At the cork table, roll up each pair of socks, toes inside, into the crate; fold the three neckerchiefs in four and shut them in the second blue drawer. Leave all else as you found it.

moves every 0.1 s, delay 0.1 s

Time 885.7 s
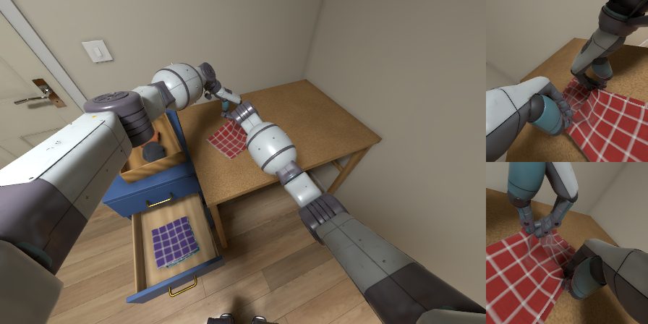C552 R508663424500600501547499588000t522551651i530569654m506567652e555628302 L486650447500600500403500474000t521447651i530431654m506434653e425571341 E503552

R499486500 L500500501500498500500
R500487499 L499499501500498500500
R500487499499499500500
R501487499 L499499500500498500500
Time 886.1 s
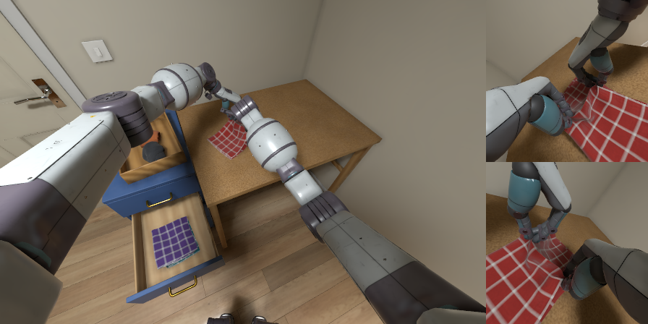C552 R508657424500600501547499588000t522551651i530569654m506567652e555627302 L486650448500600500404500472000t521447651i530431654m506434653e424571341 E503552

R501485500 L500498501
R501486499 L499498502500498500500e499495501
R500488499499500500500 L500498501
R500491499 L499498501
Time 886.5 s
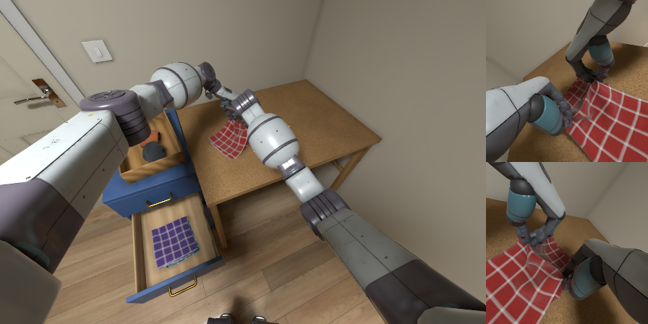C552 R508652423500600500546500589000t522551651i530569654m506567652e556625304 L486649448500600500405500470000t521447651i530431654m506434653e423570341 E503552

R500494499
hold
L500500500500499500500
hold
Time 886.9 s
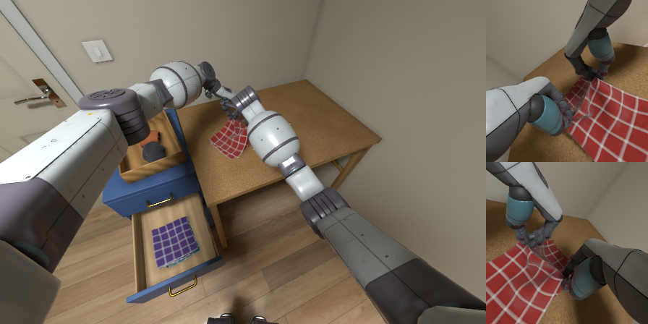C552 R509649423500600499546501589000t522551651i530569654m506567652e556625304 L486649448500600500405500469000t521447651i530431654m506434653e423569341 E503552

L500500500
hold
hold
R500501501 L500500500500502500500
R500501503 L500500500500503500500
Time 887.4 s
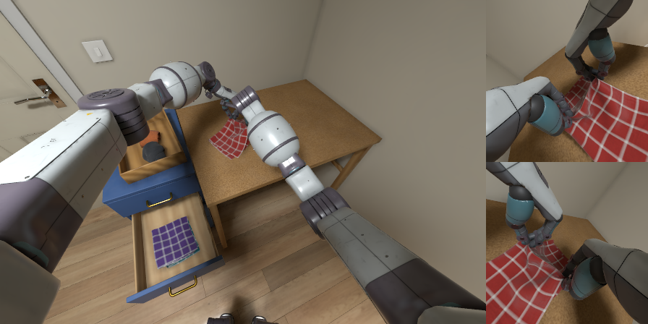C552 R509649423500600499546501589000t522551651i530569654m506567652e556625304 L486649448500600500405500469000t521447651i530431654m506434653e423569341 E503552

R501502506500501500500 L500500500500504500500
R501502507 L500501500500506500500
R501503508501501500500 L500501500499507500500
R501502508e500495505 L501501500499507500500
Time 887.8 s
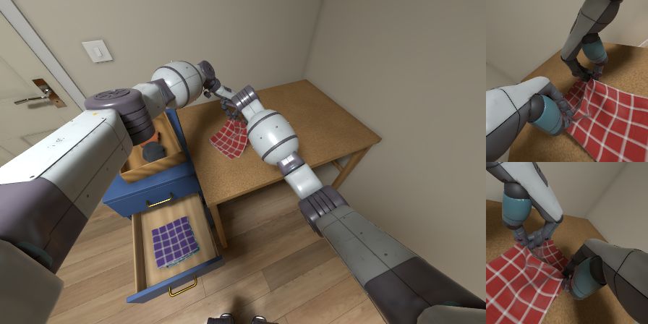C552 R509650425500600499547501588000t522551651i530569654m506567652e555624305 L485649448500600500403500476000t521447651i530431654m506434653e426570342 E503552

R501502508501501500500e500495505 L501499501500506500500
R501502508 L500499500500506500500
R500503506500501500500 L499500499500505500500
R500502504 L500500500500504500500
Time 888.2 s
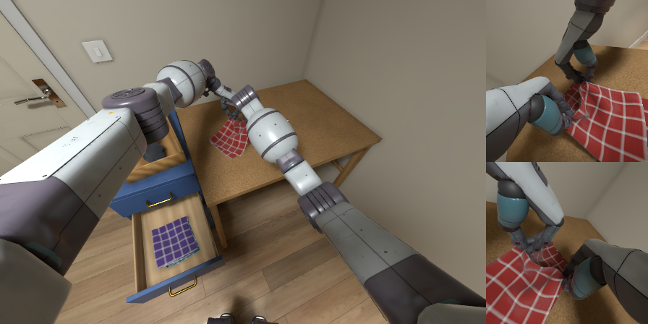C552 R509651429500600500548500588000t522551651i530569654m506567652e554622307 L486649448501600500401501485000t521447651i530431654m506434653e435570343 E503552

R500500503
hold
R501500500 L500501499
hold
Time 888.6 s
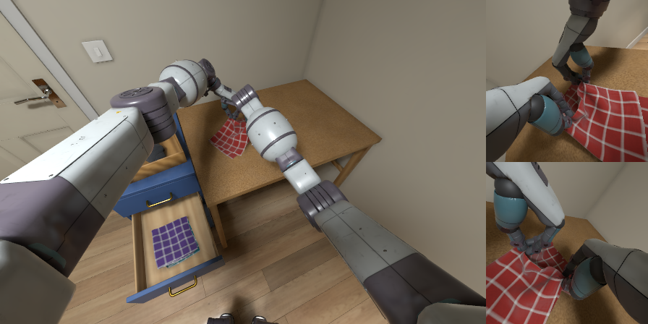C552 R509652430500600500549500587000t522551651i530569654m506567652e554621308 L486649448501600500401501487000t521447651i530431654m506434653e439569343 E503552

hold
hold
hold
R500501499500502500500
R500502498500504500500
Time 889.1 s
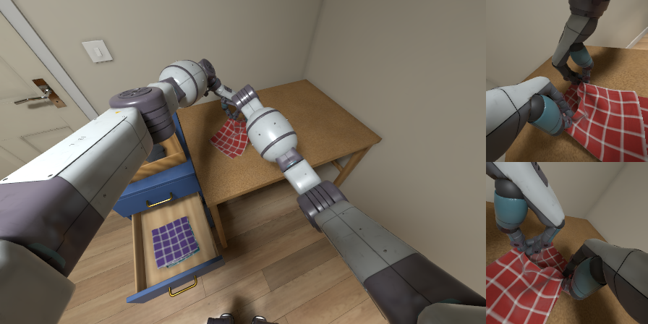C552 R509652430500600500549500587000t522551651i530569654m506567652e554621308 L486649448501600500401501487000t521447651i530431654m506434653e439569343 E503552

R500504497500505500500
R500505496500506500500
R500505495500506500500
R500505495500506499500
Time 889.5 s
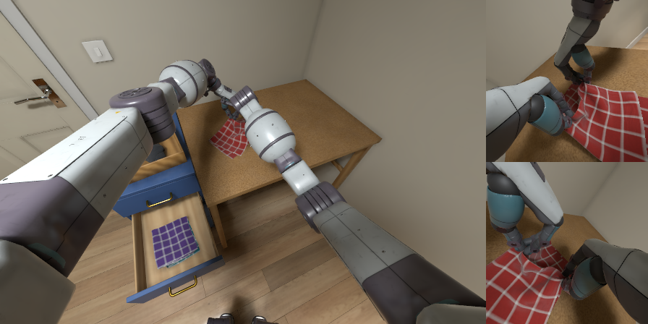C552 R509653428500600500554500584000t522551651i530569654m506567652e552622307 L486649448501600500401501487000t521447651i530431654m506434653e439569343 E503552

R500505496500506499500
R500505496500507500500
R501505496500507500500
R501505496500506500500
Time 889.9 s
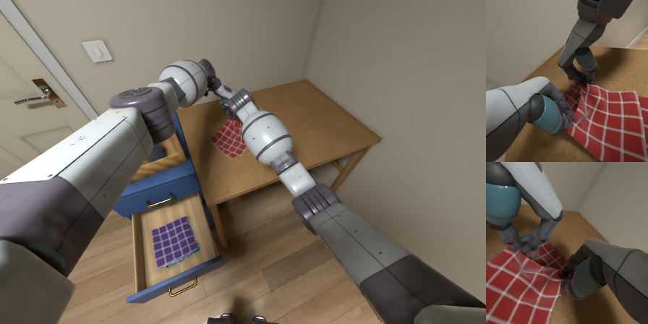C552 R509655427500600500562500579000t522551651i530569654m506567652e550623307 L486649448501600500401501487000t521447651i530431654m506434653e439569343 E503552

R500503497500505499500
R499502497499504500500
hold
hold
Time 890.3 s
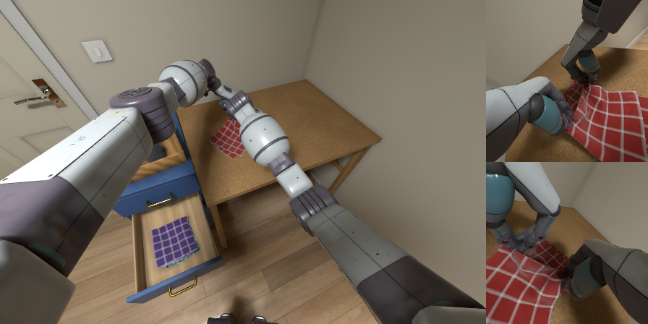C552 R509656425500600500568500574000t522551651i530569654m506567652e548623306 L486649448501600500401501487000t521447651i530431654m506434653e439569343 E503552

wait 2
Rt502519493
Rt501513495i499489496m500499499
R501500500501499500500t500501500i499498499m500503501
Rt499493502i499502501m500505502
Rt499488502i500507501m500509502
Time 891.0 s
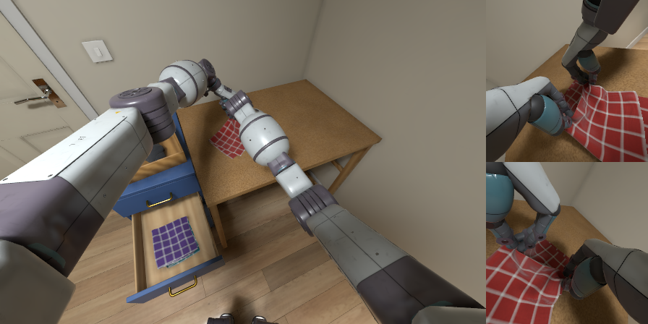C552 R509656425500600500568500574000t522551651i530570654m506568653e548623306 L486649448501600500401501487000t521447651i530431654m506434653e439570343 E503552

R500500500500501500500t499490502i500504501m500504501
Rt500492501i500505500m500505500
R501500499500502500500t500499500i500501500m500501500
R502500498500502500500t500497500i500504500m500504500
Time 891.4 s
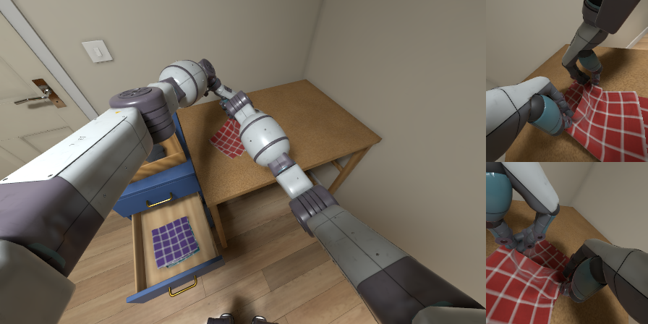C552 R510656425500600500568500573014t521541653i530575655m506575654e548624306 L486649448501600500401501487000t521447651i530431654m506434653e439570343 E503552

R503500497500502500500t500499500i500501500m500501500
R503500497500502500500t500496500i500504500m500504500
R503500497500502500500t500493500i500506500m500506500
R502501497t500493500i500507500m500507500
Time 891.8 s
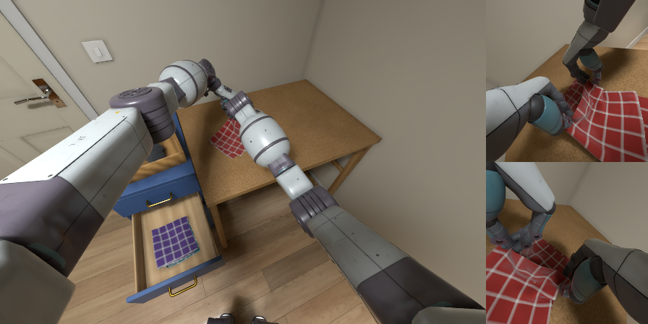C552 R511656424500600501570500571018t521539653i530577655m506578654e548624305 L486649448501600500401501487000t521447651i530431654m506434653e439570343 E503552

hold
hold
hold
hold
R502496498499500500500t500499500i500501500m500501500
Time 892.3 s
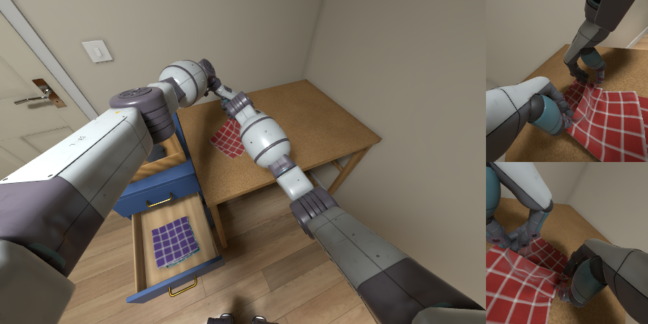C552 R511657423500600501571500571032t521532653i530584655m506585654e549625305 L486649448501600500401501487000t521447651i530431654m506434653e439569343 E503552

R504491495498498501500
R507489495497497502500t500497500i500502500m500502500
R508490496496497503500i500502500
R510494500497497503500
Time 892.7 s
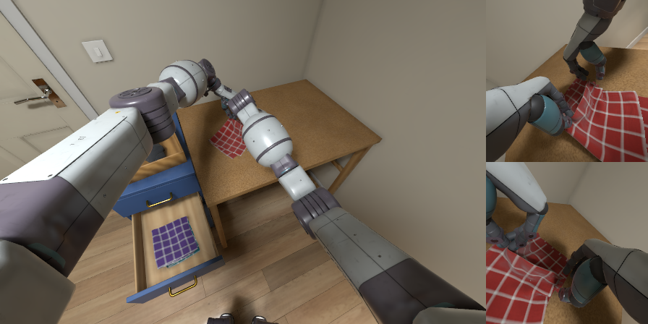C552 R513654422499600498569502572034t521531653i530585655m506586654e550625305 L486649448501600500401501487000t521447651i530431654m506434653e439569343 E503552

R511498505497496502500
R514503509497496502500e511495505
R516503511498497502500e511493506
R516503511498497502500e510494505
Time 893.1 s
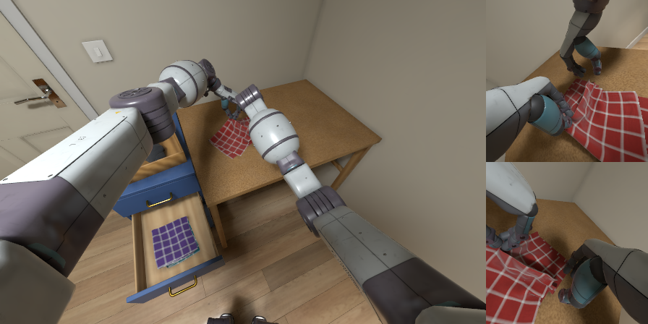C552 R517653423496600494565508575037t521529653i530587655m506587654e554623306 L486649448501600500401501487000t521447651i530431654m506434653e438570343 E503552

R515502511498497502500
R513504510498497502500
R510506509498497502500
R508507509499497502500
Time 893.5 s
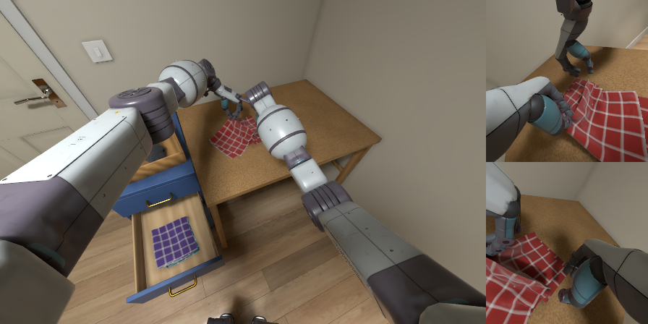C552 R523654427493599490562512578037t521529653i530587655m506587654e557621308 L486649448501600500401501487000t521447651i530431654m506434653e438570343 E503552

R507510509499498501500
R506512509499498501500 L500500500
R505513509499498501500
R504515509499497501500
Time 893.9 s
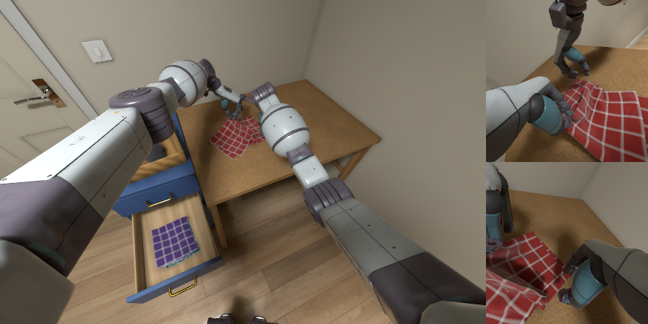C552 R526658431492599488559515580037t521529653i530587655m506587654e557619310 L486649448501600500401501487000t521447651i530431654m506434653e438569343 E503552

R503516509499498501500
R502514507499498501500
R501510505
hold
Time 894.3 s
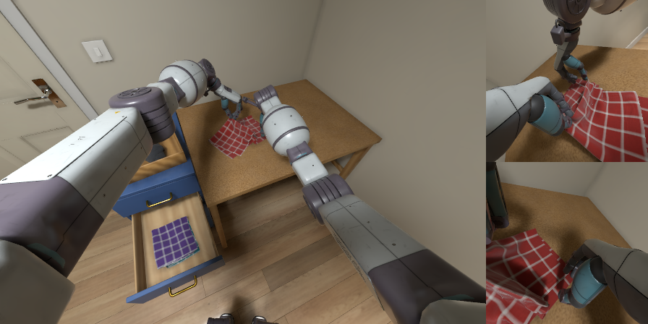C552 R527664434491598485556517581037t521529653i530587655m506587654e556617312 L486649448501600500401501487000t521447651i530431654m506434653e439569343 E503552

R500501501500500501500
hold
R500501500500500500500
hold
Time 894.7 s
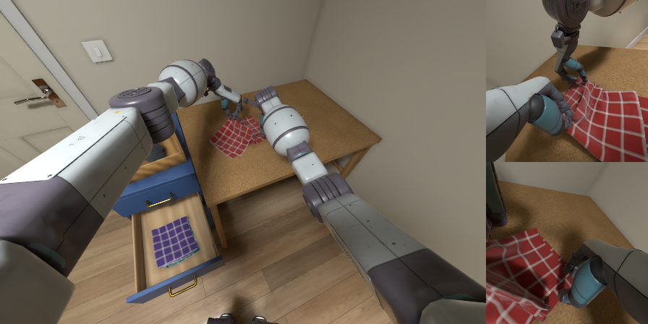C552 R527665435490598485555518581037t521529653i530587655m506587654e556616312 L486649448501600500401501487000t521447651i530431654m506434653e439569343 E503552

R500502499
R501503498
R501504497
R501504497
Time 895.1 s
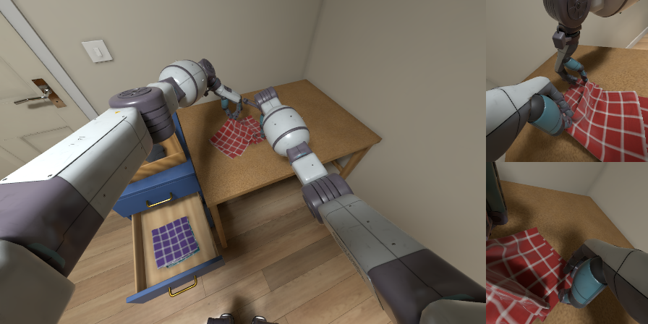C552 R527666434490598485555518581037t521529653i530587655m506587654e556617311 L486649448501600500401501487000t521447651i530431654m506434653e439569343 E503552

hold
R500501499
hold
hold
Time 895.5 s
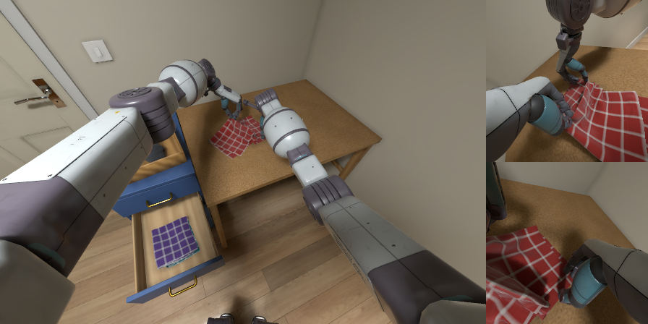C552 R527667434490598485555518581037t521529653i530587655m506587654e557618311 L486649448501600500401501487000t521447651i530431654m506434653e439569343 E503552

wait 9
Ri500500499
hold
R500501500
hold
Ri500500501
R502501501
R503501502
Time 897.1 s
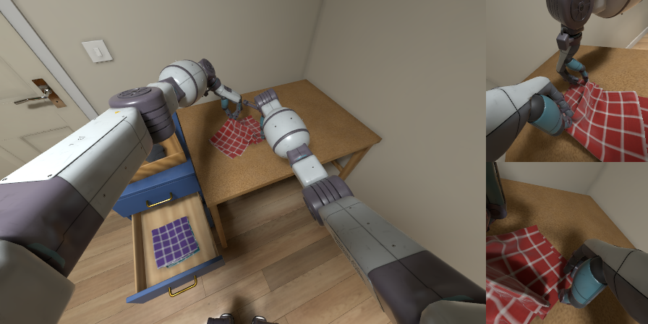C552 R527667434490598485555518581037t521529653i530587654m506587654e557618311 L486649448501600500401501487000t521447651i530431654m506434653e439569343 E503552

R505502504 L501501501500499499500
R506502505 L501503501500497499500
R507501506 L502505501500496498500
R507501506i500504501 L502507502501497498500
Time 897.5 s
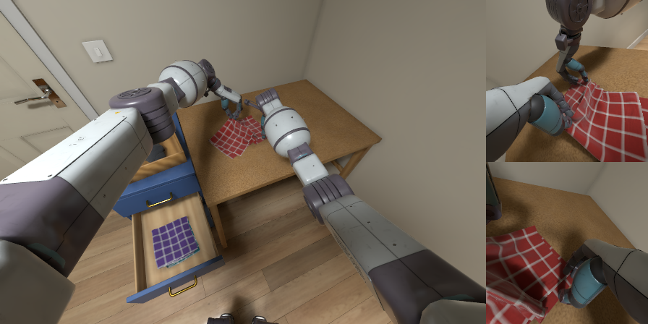C552 R529667435490598485555518581036t521529653i530584654m506587654e557617312 L486649448501600500401501485000t521447651i530431654m506434653e438570343 E503552

R506501506 L504508502501497498500
R507502506i500504501 L505508503501497498500
R507502506i500505501 L505509502500497498500
R507502506 L505509503500497498500
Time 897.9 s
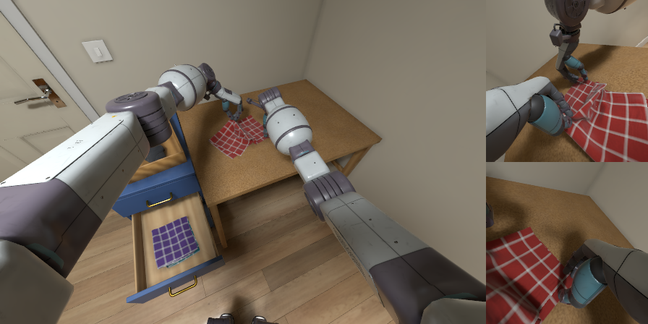C552 R532667437490598485555518581036t521529653i530584654m506587654e557615313 L487652449504600501402504481000t521447651i530431654m506434653e436572342 E503552

R507502506 L505509503501496498500
R507502506i500506501 L504508503501496498500
R507502505 L502507503501497498500
R506502505i500506500 L503506503501497498500
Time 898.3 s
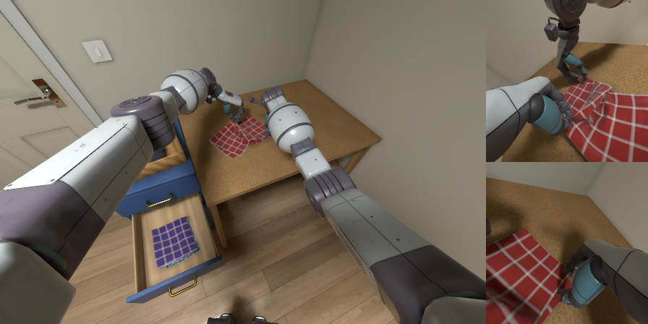C552 R534667440490598485555518582037t521529653i530586655m506587654e557613315 L489655450507600502403507476000t521447651i530431654m506434653e437575342 E503552

R507502506 L504505502501497498500
R507502506 L503505502
R507501506i500505501 L503505502500498498500
R507501506 L504505502500497498500
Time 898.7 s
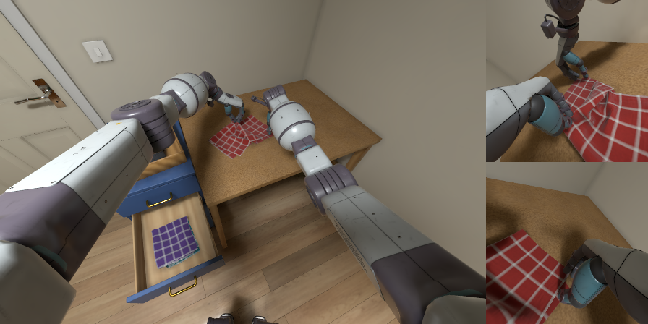C552 R537667442490598485555518581037t521529653i530587654m506587654e558611316 L491657451509600503404510472000t521447651i530431654m506434653e437576341 E503552

R507502506 L503505502501497498500
R506502506 L502504502501497498500
R506502506 L502505501501497498500
R507502506i500504501 L503505501501497498500
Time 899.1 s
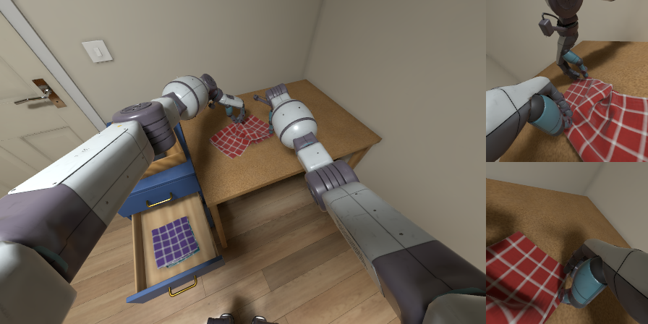C552 R539667444490598485555518582038t521529653i530587654m506587654e558609318 L492659452512599504406513469000t521447651i530431654m506434653e437578341 E503552

R506502505 L503503502
R504502503 L501502502500499499500
Ri500503501
hold
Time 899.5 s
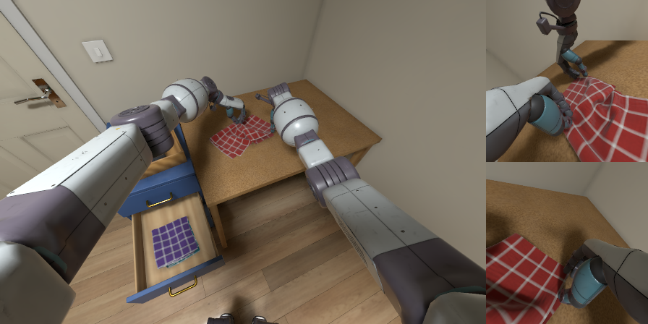C552 R542667446490598485555518582038t521529653i530587655m506587654e558607319 L493660452514599505407515466000t521447651i530431654m506434653e436579340 E503552

hold
hold
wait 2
R501499500501501499500
R500496499503501498500
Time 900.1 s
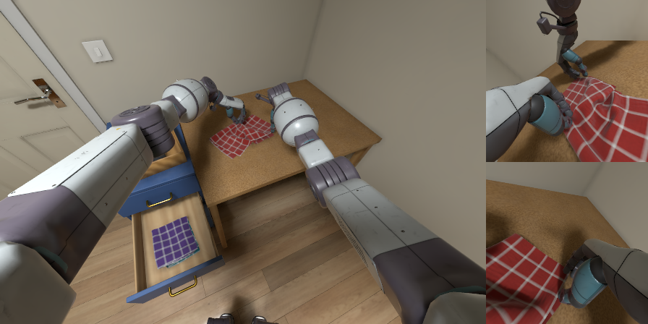C552 R542667446491598485555517582038t521529653i530587655m506587654e558607319 L493660452514599505407515466000t521447651i530431654m506434653e436579340 E503552

R500493499506501496500i500501500
R499492498507502495500i500498499
R499494496508502495500i500497499
R499497494507502495500
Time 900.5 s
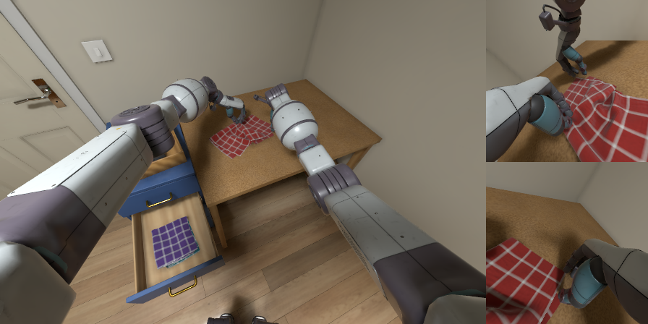C552 R542664446496600494558508581038t521529653i530589655m506587654e560611316 L493660452514599505407515466000t521447651i530431654m506434653e436579340 E503552

R499499492507502494500
R498499491507503494500
R497501490507502494500
R497501491507502494500
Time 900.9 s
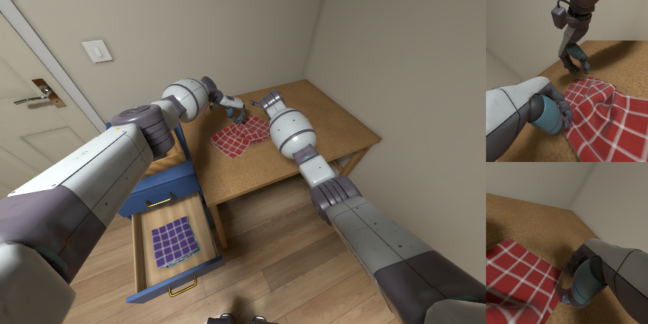C552 R542663443504600504561494579038t521529653i530587655m506587654e562617310 L493660452514599505407515466000t521447651i530431654m506434653e436579340 E503552

R498503494507502494500
R498504496507503495500
R499506498506502496500
R499506499504501497500
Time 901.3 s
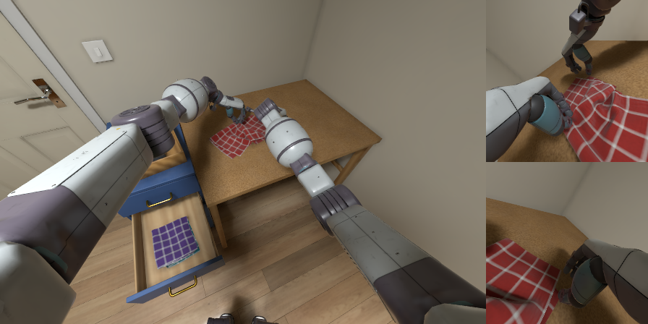C552 R541664441511598514562482576038t521529653i530587655m506587654e563622306 L493660452514599505407515466000t521447651i530431654m506434653e436579340 E503552

R500504500
hold
hold
hold
R501502501
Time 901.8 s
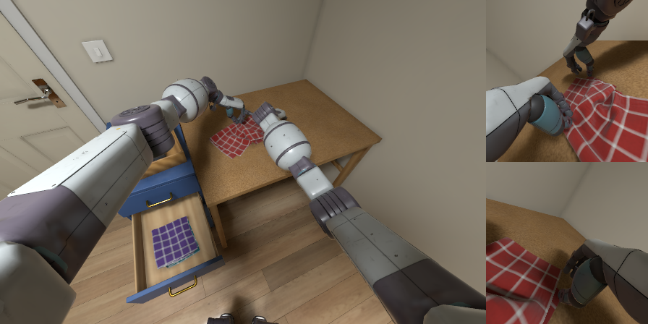C552 R541665441513598516562479575038t521529653i530587655m506587654e562624304 L493660452514599505407515466000t521447651i530431654m506434653e436579340 E503552

R501504502
R501505503
R501504503
hold
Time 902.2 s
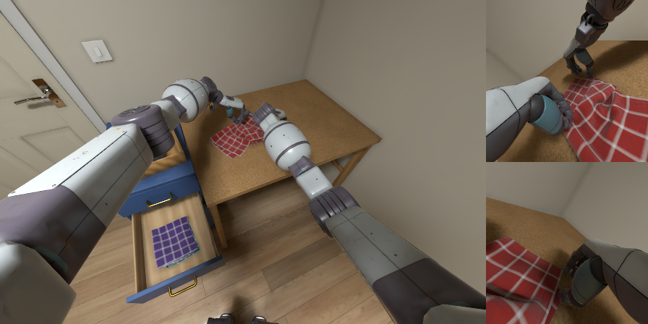C552 R541667442513598516562479575038t520529653i530587655m506587654e562623305 L493660452514599505407515466000t521447651i530431654m506434653e436579340 E503552

Rt501501500
Rt502501500
hold
Rt502502500
hold
Rt502502500
hold
hold
Rt503502500
hold
R500502500
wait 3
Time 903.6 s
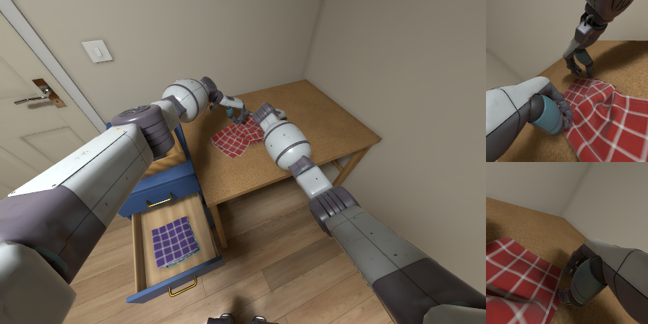C552 R541667442513598516562479575037t522530653i530587655m506587654e562623305 L493660452514599505407515466000t521447651i530431654m506434653e436579340 E503552

R502502502
R504502504
R506501506
R507501506
R507501506t500501500
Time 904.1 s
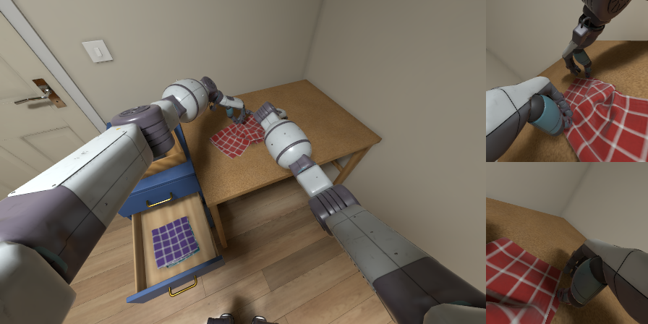C552 R543667443513598516562479575037t523530653i530587655m506587654e562622306 L493660452514599505407515466000t521447651i530431654m506434653e436579340 E503552

R506501506
R506501506t499500500
R506500505
R507500506t498500500
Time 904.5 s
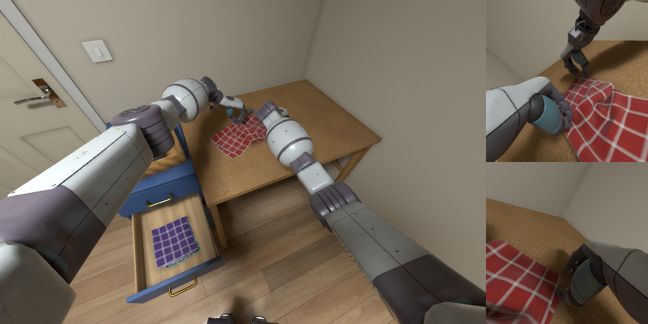C552 R545667446513598516562479575037t523529653i530587655m506587654e562621307 L493660452514599505407515466000t521447651i530431654m506434653e436579340 E503552

R507500506
R506500506t498500500
R505501506
R506501506
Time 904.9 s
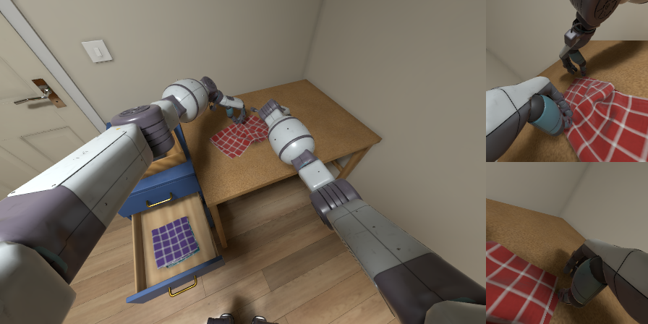C552 R548666448513598516562479575037t521529653i530587655m506587654e562619309 L493660452514599505407515466000t521447651i530431654m506434653e436579340 E503552

R506501505
R506501506
R506501506
R507501506
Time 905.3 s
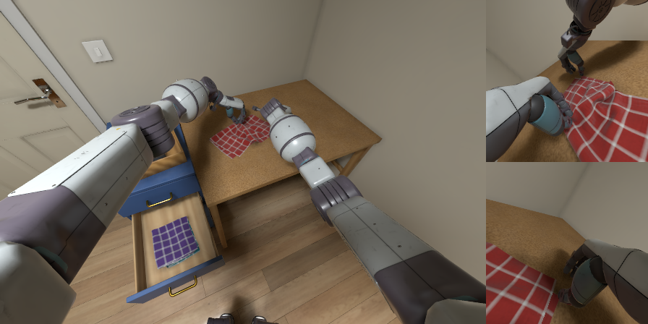C552 R550667450513598516562479575038t521529653i530587655m506587654e562618310 L493660452514599505407515466000t521447651i530431654m506434653e436579340 E503552

R506501506t500501500
R506500506
R506500506
R506500506
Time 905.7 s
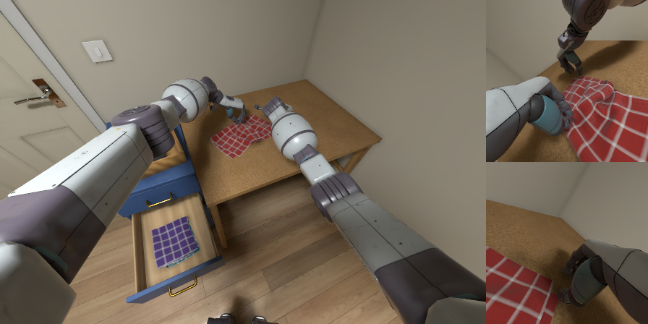C552 R552667453513598516562479575037t521529653i530587655m506587654e562616312 L493660452514599505407515466000t521447651i530431654m506434653e436579340 E503552

R506500506
R505500505
Rt501500500
hold
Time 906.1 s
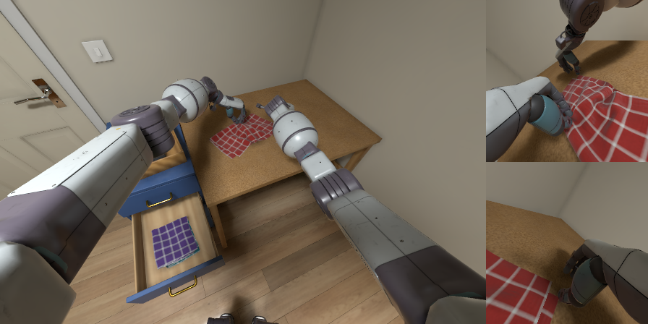C552 R555666455513598516562479575037t521530653i530587655m506587654e562614313 L493660452514599505407515466000t521447651i530431654m506434653e436579340 E503552

hold
hold
R499495498499501501500t500499500m500501500
R498490495498502502500i500501500
R496485493496503503500
